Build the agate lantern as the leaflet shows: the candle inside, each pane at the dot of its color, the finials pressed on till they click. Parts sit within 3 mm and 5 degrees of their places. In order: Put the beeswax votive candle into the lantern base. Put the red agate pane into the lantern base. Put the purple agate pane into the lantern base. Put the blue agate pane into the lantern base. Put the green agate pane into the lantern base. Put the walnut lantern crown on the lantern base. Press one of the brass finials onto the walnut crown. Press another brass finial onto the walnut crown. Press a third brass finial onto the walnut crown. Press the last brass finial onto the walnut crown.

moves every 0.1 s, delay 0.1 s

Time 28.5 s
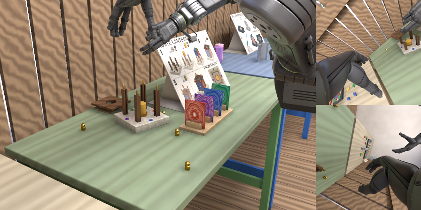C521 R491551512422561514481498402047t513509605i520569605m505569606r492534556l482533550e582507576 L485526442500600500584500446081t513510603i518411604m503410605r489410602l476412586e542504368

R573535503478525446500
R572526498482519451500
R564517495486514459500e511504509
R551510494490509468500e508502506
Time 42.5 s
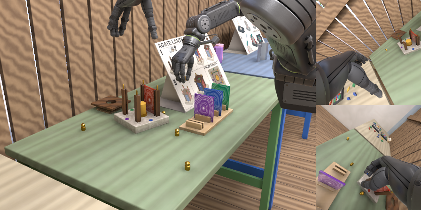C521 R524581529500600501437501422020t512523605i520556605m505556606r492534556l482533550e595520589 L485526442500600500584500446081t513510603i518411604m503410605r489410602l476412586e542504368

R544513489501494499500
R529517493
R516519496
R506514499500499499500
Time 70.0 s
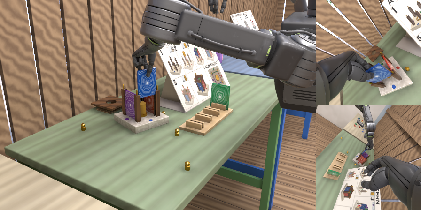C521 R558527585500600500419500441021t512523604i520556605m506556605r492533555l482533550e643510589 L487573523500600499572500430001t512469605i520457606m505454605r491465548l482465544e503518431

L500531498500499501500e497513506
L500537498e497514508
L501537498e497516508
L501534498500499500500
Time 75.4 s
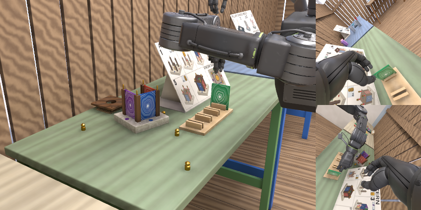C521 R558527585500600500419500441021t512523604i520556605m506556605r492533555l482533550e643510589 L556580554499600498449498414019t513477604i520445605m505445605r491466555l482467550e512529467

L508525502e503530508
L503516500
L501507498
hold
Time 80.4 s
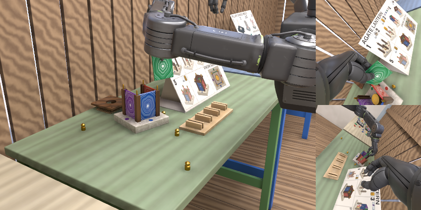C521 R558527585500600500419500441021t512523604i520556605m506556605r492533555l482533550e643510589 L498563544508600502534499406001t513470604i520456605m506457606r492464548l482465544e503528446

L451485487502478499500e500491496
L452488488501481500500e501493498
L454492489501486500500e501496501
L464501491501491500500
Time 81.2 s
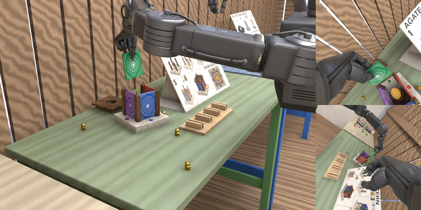C521 R558527585500600500419500441021t512523604i520556605m506556605r492533555l482533550e643510589 L473561538509599507561500421001t513470604i520456605m506457606r492464548l482465544e502527444

hold
hold
hold
L500505499501502501500
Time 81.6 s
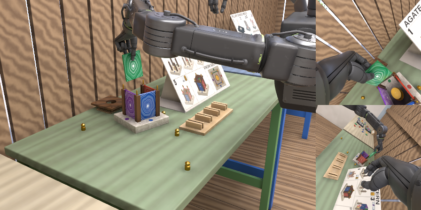C521 R558527585500600500419500441021t512523604i520556605m506556605r492533555l482533550e643510589 L473562538508599506561500421001t513470604i520456606m506457606r492464548l482465544e502527443

L500510500502504502500
L500513499502504502500
L501512499
L501510498
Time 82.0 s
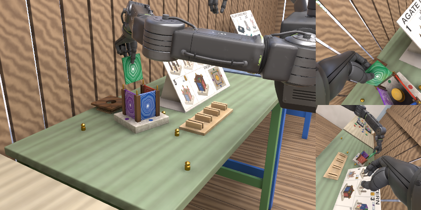C521 R558527585500600500419500441021t512523604i520556605m506556605r492533555l482533550e643510589 L473565539506599508558503418001t513470604i520456606m506456606r492464548l482465544e502529443

L501508498
L500506499
L500505499
L499504498
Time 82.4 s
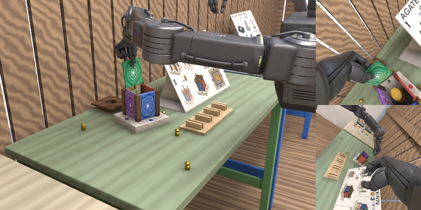C521 R558527585500600500419500441021t512523604i520556605m506556605r492533555l482533550e643510589 L473569539506599508558503418001t513470604i520456606m506456606r492464548l482465544e501531442

L499502497
L501502498498500502500
L504503500497500505500
L506504502496500506500
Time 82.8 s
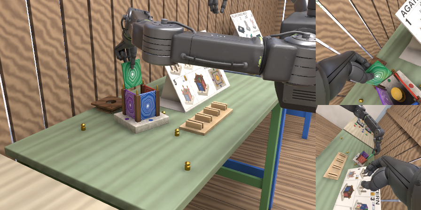C521 R558527585500600500419500441021t512523604i520556605m506556605r492533555l482533550e643510589 L473570538505600507558503418001t513470604i520456606m506456606r492464548l482465544e501532442

L506505503496500506500
L505505502497500504500
L503505500498500503500
hold
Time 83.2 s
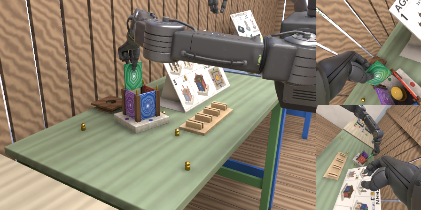C521 R558527585500600500419500441021t512523604i520556605m506556605r492533555l482533550e643510589 L474572540499600502557503418001t513470604i520456606m506456606r492464548l482465544e502531444

L501501498
hold
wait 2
L501510498
L501521498e499510502
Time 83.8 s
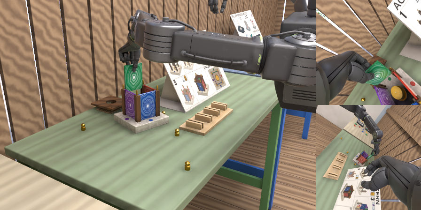C521 R558527585500600500419500441021t512523604i520556605m506556605r492533555l482533550e643510589 L474573540498600502557503418001t513470604i520456606m506456606r492464548l482465544e502531445

L501533498e499515501
L500537498e499517503
L500537498e500517501
L501534498500500501500
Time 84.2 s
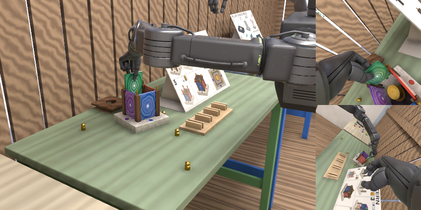C521 R558527585500600500419500441021t512523604i520556605m506556605r492533555l482533550e643510589 L474583540498600502557503418001t513470604i520456606m506456606r492464548l482465544e501535445

L501528498
L501520499
L501512498
hold
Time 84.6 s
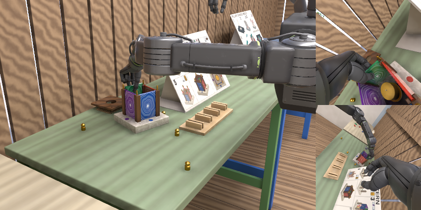C521 R558527585500600500419500441021t512523604i520556605m506556605r492533555l482533550e643510589 L474593539497600501557503418001t513470604i520456606m506456606r492464548l482465544e501540445

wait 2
Lt500494498i500502499m499504498
Lt500498500i500501500m500501500
L501499499t500501500i500499500m500499500
Lt500501500m500499500
Lt500502500i500498500m500498500
Lt500502500i500497500m500497500
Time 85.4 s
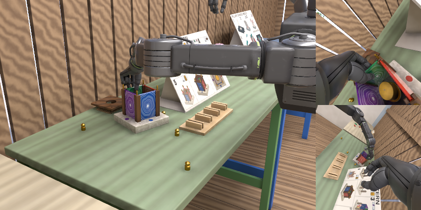C521 R558527585500600500419500441021t512523604i520556605m506556605r492533555l482533550e643510589 L474595539497600502557503418004t513471605i520454606m505455606r492464548l482465544e501541445

Lt500505500i500493500m500493500r500500501l500500501
Lt500507500i500491500m500490500r500500503l500502502
Lt500504500m500492499l500501502
Lr500501504l501502503
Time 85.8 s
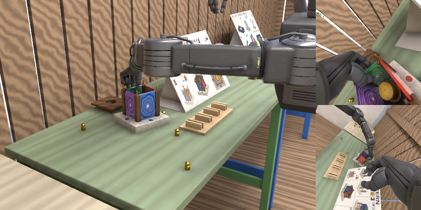C521 R558527585500600500419500441021t512523604i520556605m506556605r492533555l482533550e643510589 L474595539497600502557503418018t512477605i520447606m505447606r492464550l482466545e501541445

Lr500501503
Ll501501503
Lr500500502
hold
L500498498l500500501
Lr500501501
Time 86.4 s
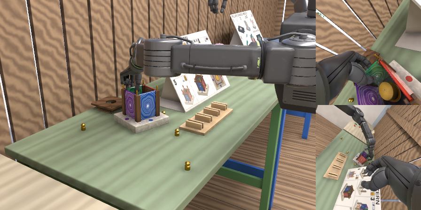C521 R558527585500600500419500441021t512523604i520556605m506556605r492533555l482533550e643510589 L474595539497600502557503418021t513477605i520444606m505444605r492465554l483468549e501541445

L500496498
L501490499
L501482499
L501473499l500500501
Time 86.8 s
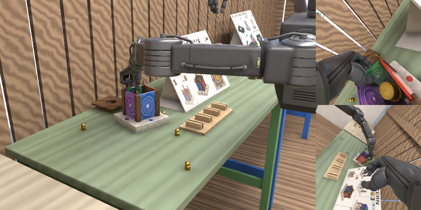C521 R558527585500600500419500441021t512523604i520556605m506556605r492533555l482533550e643510589 L474593539497600502557503418021t513477605i520444606m505444605r492466555l482468549e501541445

L500468498
L500466498
L501470498e501484500
L501479498
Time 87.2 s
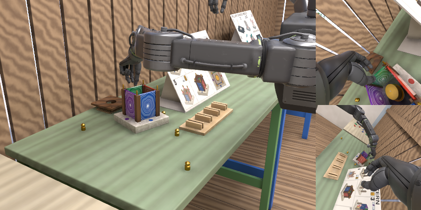C521 R558527585500600500419500441021t512523604i520556605m506556605r492533555l482533550e643510589 L474583539497600502557503418021t513477605i520444606m505444605r492466555l482468550e501536445

hold
hold
hold
hold
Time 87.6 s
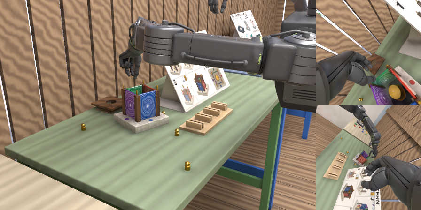C521 R558527585500600500419500441021t512523604i520556605m506556605r492533555l482533550e643510589 L474578539497600502557503418021t513477605i520444606m505444605r492466555l482468550e501533444

B503497500
B511489500
B521478500
L499502504500500500500 B530468500
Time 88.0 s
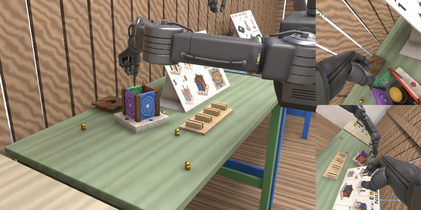C521 R557526587500600501419500441021t512523604i520556605m506556605r492533555l482533550e642510591 L473578542497600502557504418021t513477605i520444606m505444605r492466555l482468550e501533447

B536462500
B537461500
B533465499
B526473499
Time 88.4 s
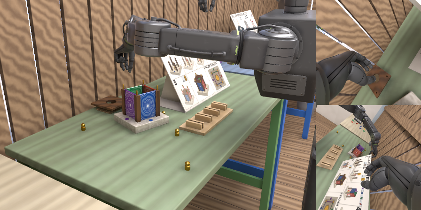C521 R550527611500600499419500441021t512523604i520556605m506556605r492533555l482533550e636510611 L467579566497600502557503418021t513477605i520444606m505444605r492466555l482468550e495533467

B516483500
hold
hold
hold
